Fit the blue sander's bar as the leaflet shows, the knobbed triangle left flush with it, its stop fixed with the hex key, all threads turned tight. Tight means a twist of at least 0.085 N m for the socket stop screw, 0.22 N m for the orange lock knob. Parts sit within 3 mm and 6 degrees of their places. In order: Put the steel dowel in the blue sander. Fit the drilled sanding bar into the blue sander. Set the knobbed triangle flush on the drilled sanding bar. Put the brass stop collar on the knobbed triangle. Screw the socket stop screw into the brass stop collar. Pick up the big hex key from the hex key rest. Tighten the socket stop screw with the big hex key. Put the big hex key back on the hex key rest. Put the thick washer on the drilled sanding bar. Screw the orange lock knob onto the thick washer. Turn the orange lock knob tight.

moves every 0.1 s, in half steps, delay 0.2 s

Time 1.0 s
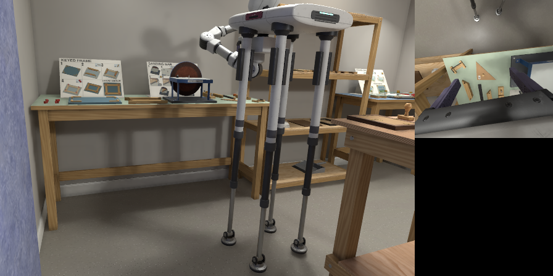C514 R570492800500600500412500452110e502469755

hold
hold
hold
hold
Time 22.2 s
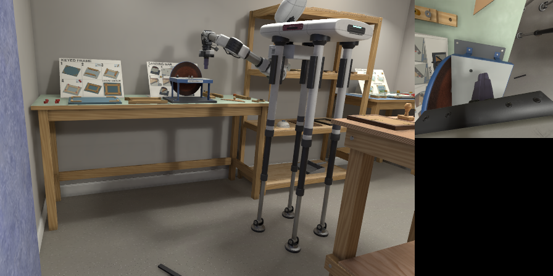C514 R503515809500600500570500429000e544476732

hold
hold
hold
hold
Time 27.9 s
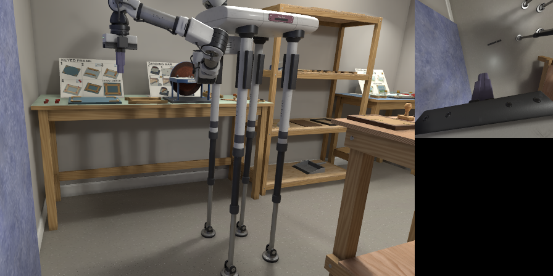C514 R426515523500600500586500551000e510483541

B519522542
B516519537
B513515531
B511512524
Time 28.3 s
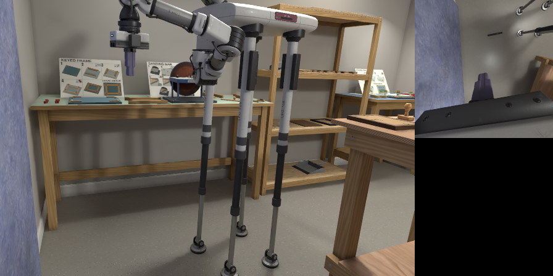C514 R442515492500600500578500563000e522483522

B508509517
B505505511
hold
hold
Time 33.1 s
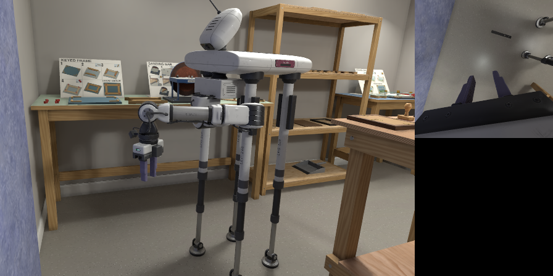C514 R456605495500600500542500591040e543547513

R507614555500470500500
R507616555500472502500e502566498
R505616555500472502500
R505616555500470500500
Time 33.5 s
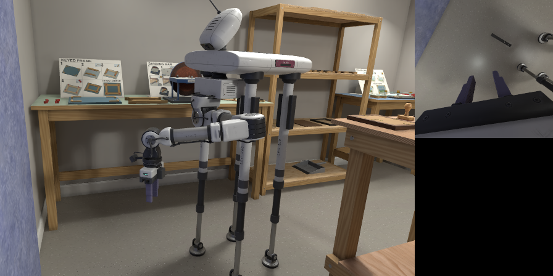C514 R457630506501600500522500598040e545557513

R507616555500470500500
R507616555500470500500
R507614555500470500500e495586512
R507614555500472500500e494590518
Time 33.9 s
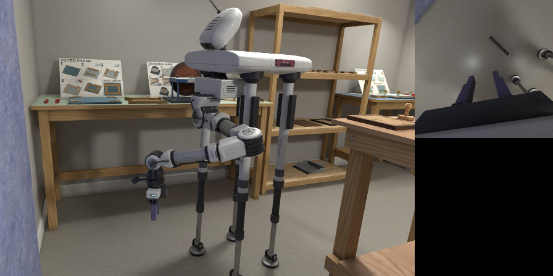C514 R458655518500600500500500600040e544572512

R507616555500472500500e494592523
R507616555500470500500e493590529
R507616555500470500500e493588535
R507614555500472500500e494586542
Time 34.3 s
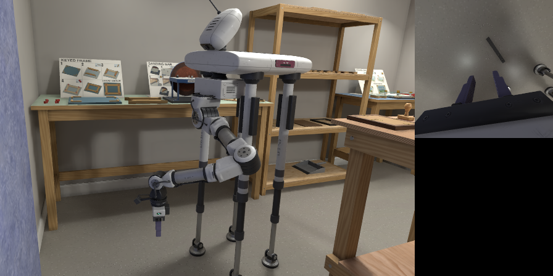C514 R459680530500600500479500598040e542591516

R505616553500472500500e491584547
R505618549500474500500e489580549
R506620543500478502500e485574551
R504622537500480500500e481570550
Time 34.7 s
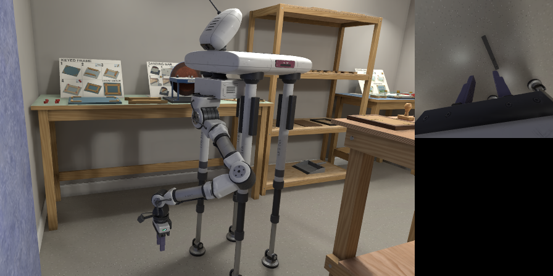C514 R460705542501600500458500591040e540610524

R503624528500484500500e473564548
R504622522498488500500e467560545
R503612512e462548536
R501598506500498502500e450530513
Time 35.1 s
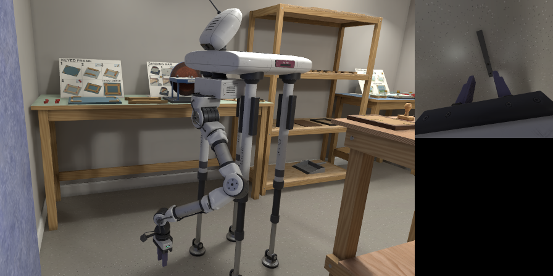C514 R461731550501600501445500584040e536625535

R500572502e458516502
R500546500
R500522500
hold
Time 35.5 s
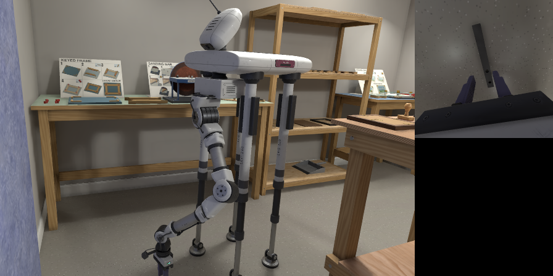C514 R461752551500600500443500582040e526632539

hold
hold
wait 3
R498516500
R496538502e471514505
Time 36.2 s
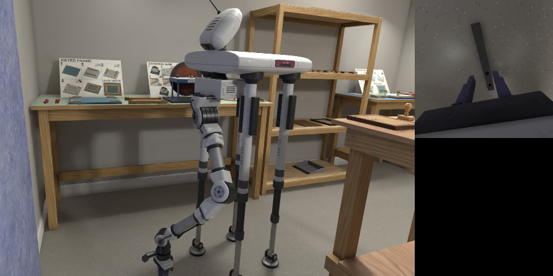C514 R461755551500600500443500582040e525634540

R496562504e449520509
R496576502e432522513
R496572502e430520515
R496558500e440516514
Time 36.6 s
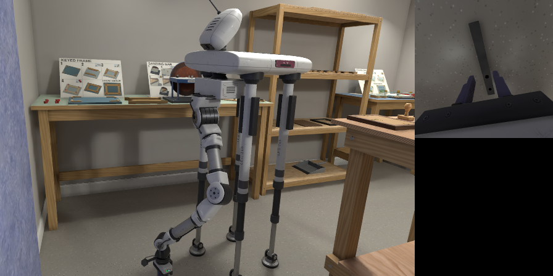C514 R461763552500600500443500582040e519636541

R498540500e457512512
R498526502e469508509
R500514500
hold
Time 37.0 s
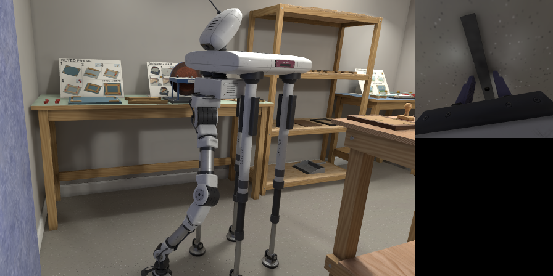C514 R460775552500600500443500582040e506640545

R500500500
hold
R500500500500500500460
R500500500
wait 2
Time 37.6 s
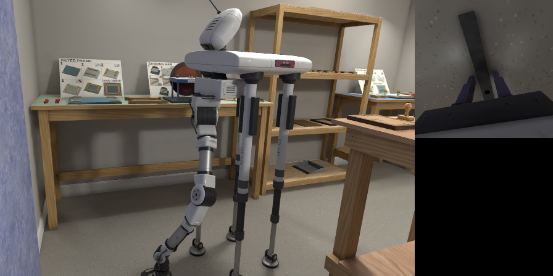C514 R460777552500600500443500582040e504640545

hold
hold
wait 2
R500484500
R500464500
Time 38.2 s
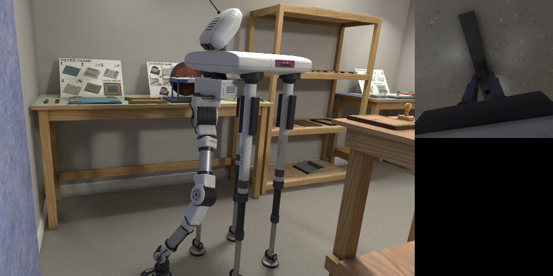C514 R460777552500600500443500582025e504640545

R498442498500502500500
R498422498500506500500
R500398498500512498500e552450443
R502380498500514498500e560444446
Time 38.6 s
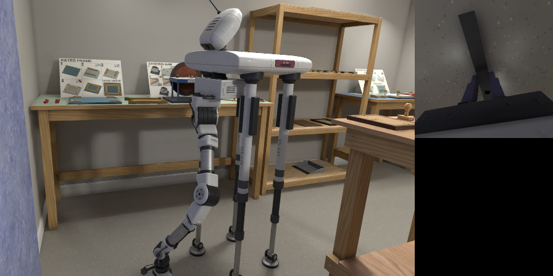C514 R460770552500600500443500582025e509637540

R503370490500516500500e554432443
R506370478500518500500e542420438
R509372465502518500500e532410437
R510376455502516498500e528404440
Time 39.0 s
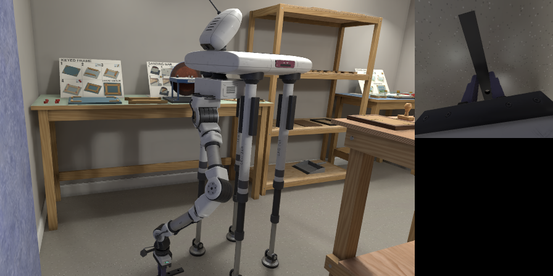C514 R460746551500600499451500587025e520624528

R511378447500516498500
R512380443500518500500
R514380441500518500500
R514378441500516500500
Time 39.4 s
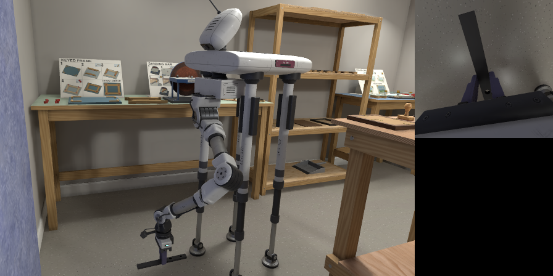C514 R462719542500600500463500593025e527604516

R514380443500516500500
R514380443502516500500
R514380441502516500500
R514380441500516500500
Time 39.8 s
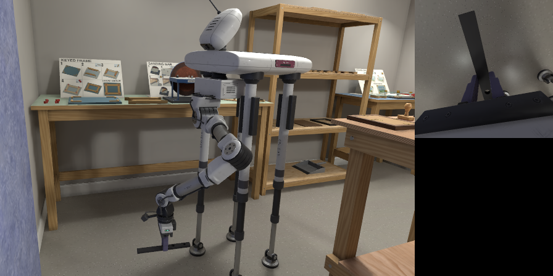C514 R466694530500600499475501597025e533579508

R514382443500518500500
R514382443500518498500e530392527
R514380441500516500500e548424539
R514380441500516500500e562454544
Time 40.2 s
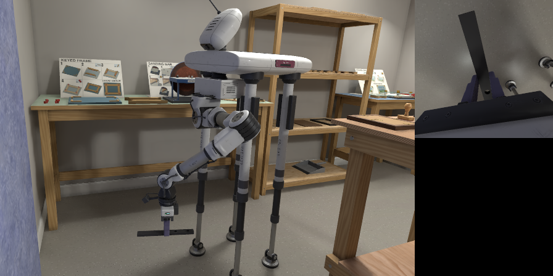C514 R469668518500600500487500599025e538551510

R516382441500516500500e558466544
R516382441500516500500e548478539
R516380441500516500500e541484534
R514380441500516500500e535494528
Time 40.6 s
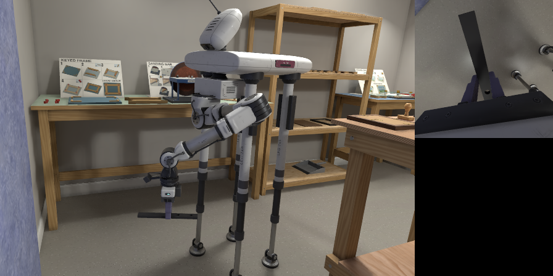C514 R472642506500600500499500600025e549538519

R516380441500516500500e526498521
R516382441500516500500e514486517
R516382441500516500500e505496507
R516380439500516498500e498498500
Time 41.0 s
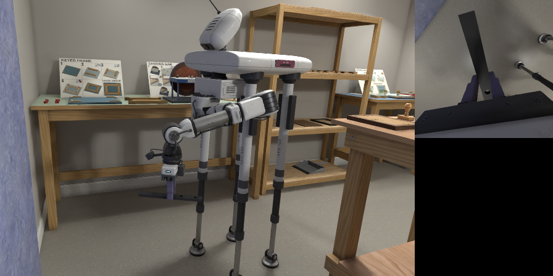C514 R476617494500600500512500599025e557536525

R516382441500516500500e490484499
R514382441498516500500e480470498
R516380441498516500500e474464497
R514382443500516500500e469480487
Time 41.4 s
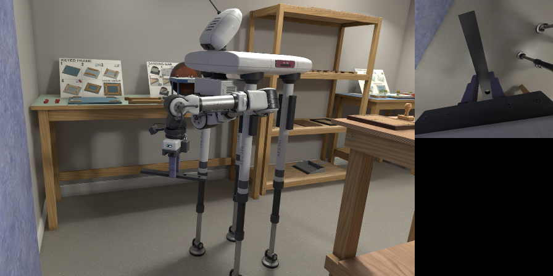C514 R479591481500600500524500597025e557533526

R513392447500514498500e464492478
R513408453500512498500e464490480
R509432467498508500500e473494485
R506454478498506500500e481498490
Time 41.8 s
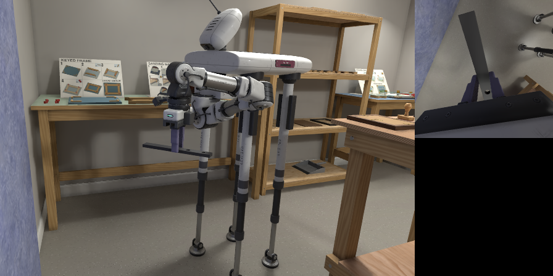C514 R482566470500600500535500594025e551528524

R503480488
hold
R500498500
hold
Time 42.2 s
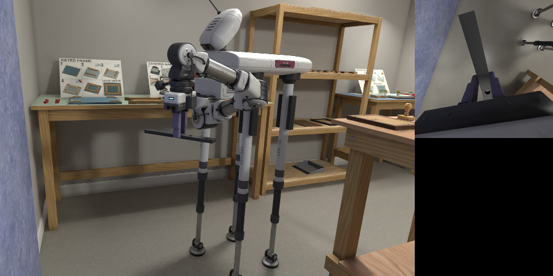C514 R484556464500600500540500592025e546527522

hold
R500494500e500494500
R500484500e500482500
R500472500e500470500
R500460500e500462500
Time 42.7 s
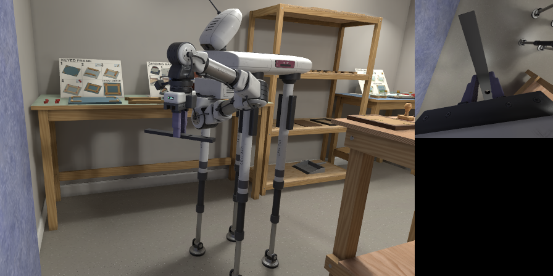C514 R484555464500600500540500592025e546527522

R500452500e498456500
R500446500e496452500
R500450500e498454500
R500454500e498456500
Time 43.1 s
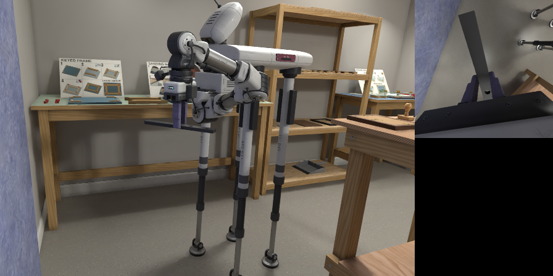C514 R484547464500600500540500592025e546519522

R500460500e500460500
R500458500e500460500
R500460500e500458500
R500458500e500458500
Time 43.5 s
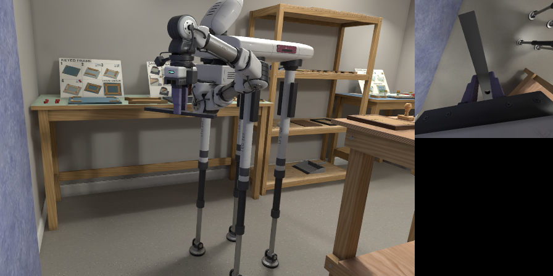C514 R484537464500600500540500592025e545510522

R500456502e500458500
R500458502e500458500
R500460500e500458500
R500460498e500458500
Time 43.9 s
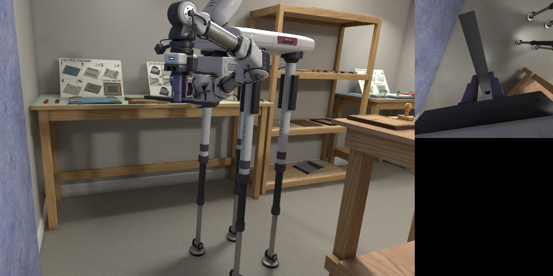C514 R484528464500600500540500592025e545501522

R500458500e500458500
R500456500e500458500
R500456500e500458500
R500458500e500458500
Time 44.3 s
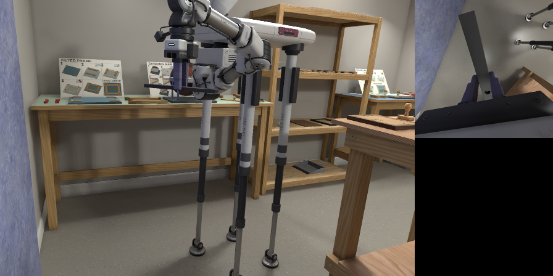C514 R484520464500600500540500592025e545492522

R500462500e502460500
R500468500e504462500
R500478500e504472500
hold
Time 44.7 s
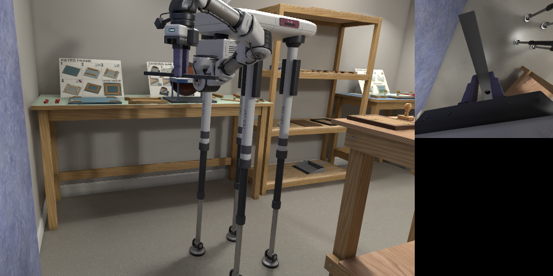C514 R484511464500600500540500592025e545483522

hold
R500498500
hold
hold
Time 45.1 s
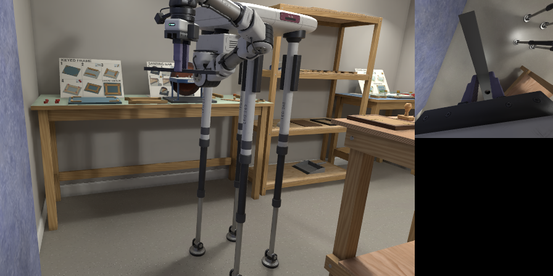C514 R484508464500600500540500592025e546480522

hold
Re499518490
Re498536482
Re496538482
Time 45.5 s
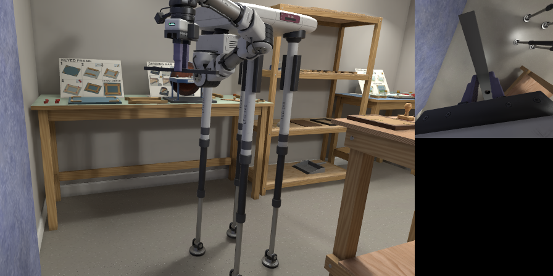C514 R484508464500600500540500592025e546480522

hold
hold
hold
hold
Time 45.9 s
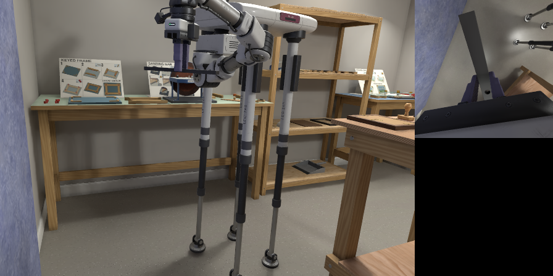C514 R484508464500600500540500592025e545486519

B499499499
B498498496
B495495490
B492492483
B489489476
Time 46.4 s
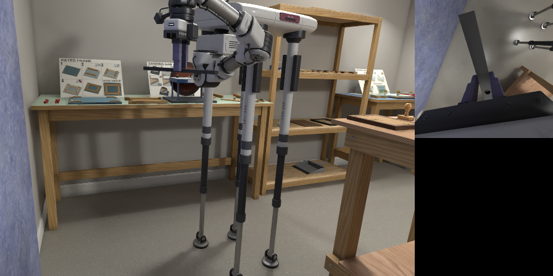C514 R483508466500600500540500591025e545486519

B486486469
B483483463
B480480458
B477477452
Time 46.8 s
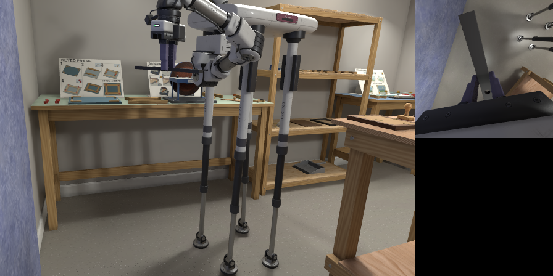C514 R471508478500600500547500588025e539486526

B474475447
B472474442
B470472437
B467470432
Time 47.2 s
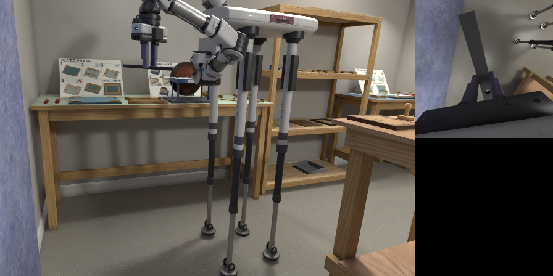C514 R453508506500600500560500580025e527486542

B465468429
B464466426
R502498500 B463465423
B461464420
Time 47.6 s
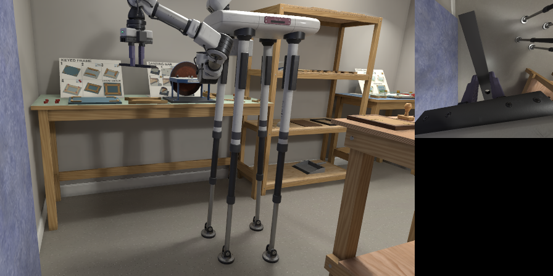C514 R434508547500600500575500566025e515486566

B460464418
B459463417
B458463416
B458463416
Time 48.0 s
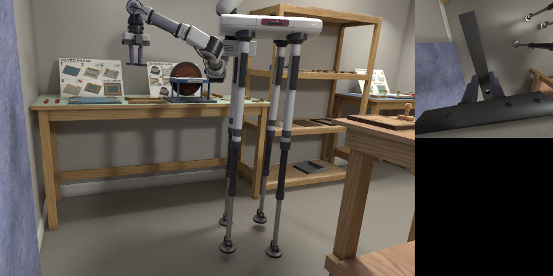C514 R424508599500600500588500547025e506486598

B459463416
B460463417
B460464418
B461464420
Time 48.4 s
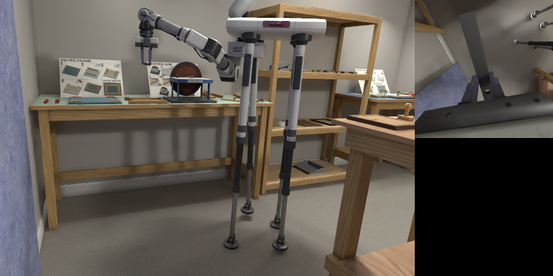C514 R426508655500600500597500523025e506486633

B462465422
B464466425
B465468429
B467470433
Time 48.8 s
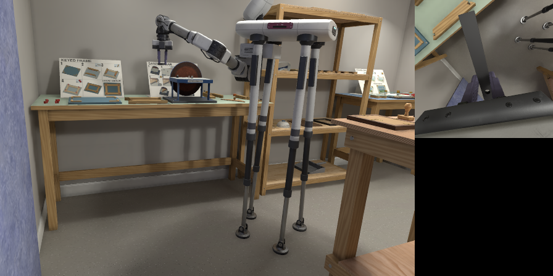C514 R441508705500600500600500500025e514486666

B469472437
B472473441
B475475446
B477478451
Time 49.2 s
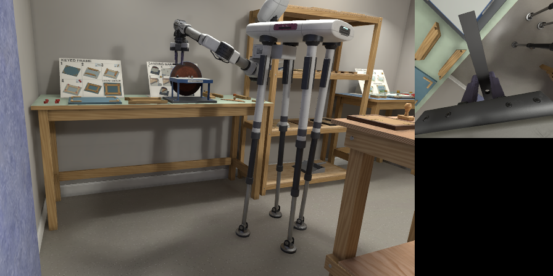C514 R462508743500600500598500480025e527486691

B480481457
B483483463
B486485470
B489488476
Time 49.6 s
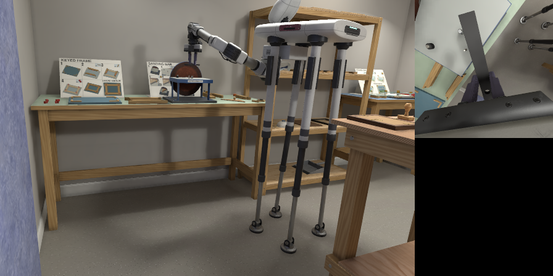C514 R482508767499600500594500467025e539486708

B492492483
B495495489
hold
hold
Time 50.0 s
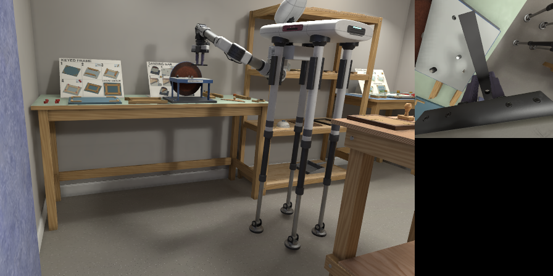C514 R492508778499600500592500461025e546486716

hold
hold
hold
R493498511e501484510
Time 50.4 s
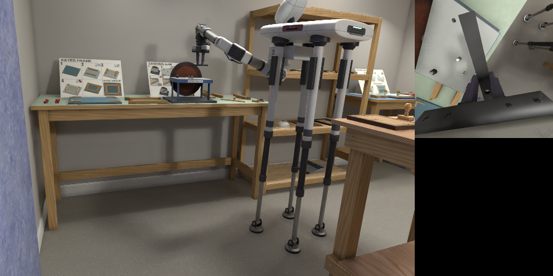C514 R492508778500600500592500461025e547486717

R482496524e500472524
R468496541e487476547
R457500554
R452514564500498500500
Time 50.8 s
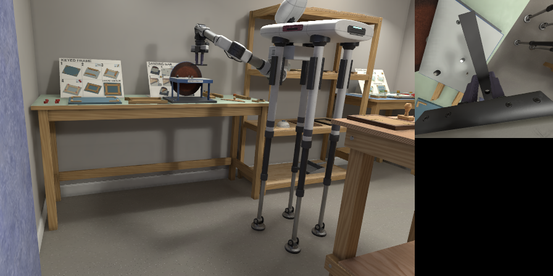C514 R490508782500600500592500460025e547483719

R452530564
R463550549
R477560530
R491554513
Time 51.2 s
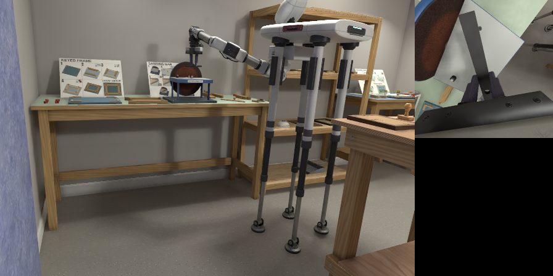C514 R480512794500600500592499461025e540483734

R498536504
R500518500
hold
hold
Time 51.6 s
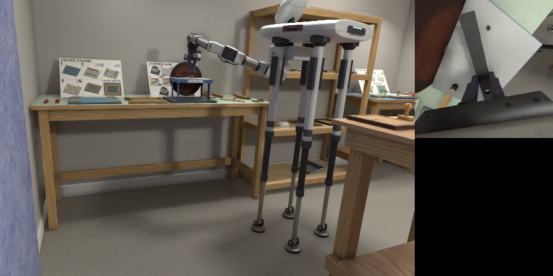C514 R478522797500600500592500461025e538488736

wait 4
R509502509
R516506518
R520508522
R520508520
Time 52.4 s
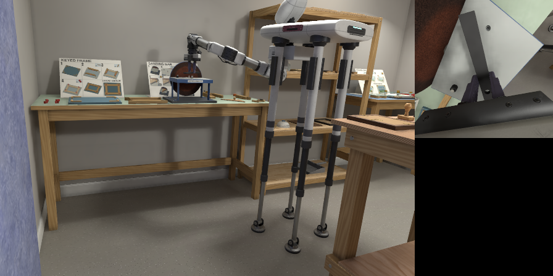C514 R478522798500600500592500461025e538488735

R513508513
R506510505
R500514500
R498518500
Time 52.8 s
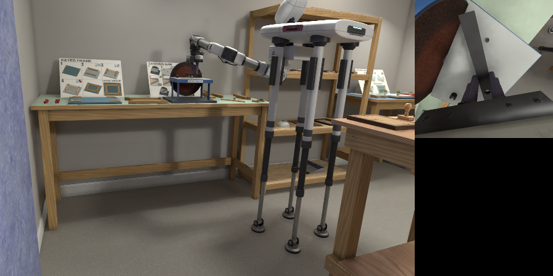C514 R482524802500600500592500461025e538489735

R500520500
R500526500
R498532500
R498532500
